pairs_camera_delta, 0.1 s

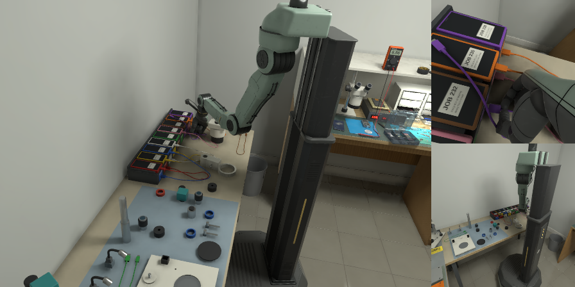R -144 -49 1945, -47 87 15, 30 0 95, 0, tips 20 46 128, 25 64 131, 8 54 78, -13 51 69. Base. Camera 1745, 6 -85 -52

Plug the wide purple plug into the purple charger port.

position x=-6 y=+0 z=-1 rotation rx=+0.1 ry=-0.1 rz=+0.0 thumb thumb_x=+3 thumb_y=+10 thumb_z=-4 index index_x=+2 index_y=-10 index_z=-6 middle middle_x=+0 middle_y=+0 middle_z=-1 ring ring_x=+0 ring_y=+0 ring_z=-1 | base forward=+0 left=+0 turn_left=+0.0
